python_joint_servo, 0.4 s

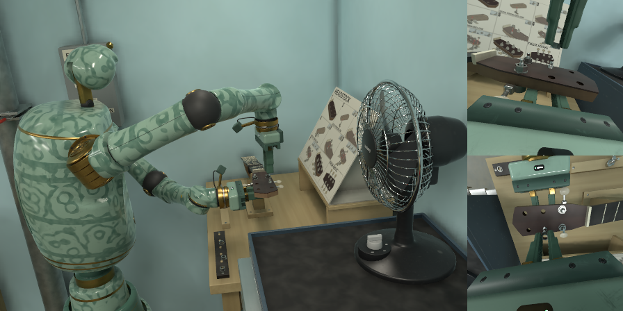R joints 127 27 -121 80 -91 95 -160, 563 -188 248, -1 0 -100, 11 99 -1, 12. L joints 44 -15 -69 75 -38 -71 -83, 555 -185 171, 97 -22 2, -22 -97 0, 23. Torso joints 296. Base. Camera 124 -1350 735, 26 91 -33, 95 -30 -9
right.servo_j([2.217, 0.477, -2.111, 1.393, -1.582, 1.665, -2.785])
right.gripper.move(0.012)
left.servo_j([0.765, -0.267, -1.202, 1.306, -0.659, -1.231, -1.442])
left.gripper.move(0.023)
torso.move(0.296)
base.move(0.000, 0.000, 0.000)

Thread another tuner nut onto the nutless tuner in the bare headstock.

right.servo_j([2.189, 0.486, -2.112, 1.412, -1.594, 1.629, -2.756])
right.gripper.move(0.000)
left.servo_j([0.765, -0.267, -1.203, 1.308, -0.662, -1.232, -1.441])
left.gripper.move(0.000)
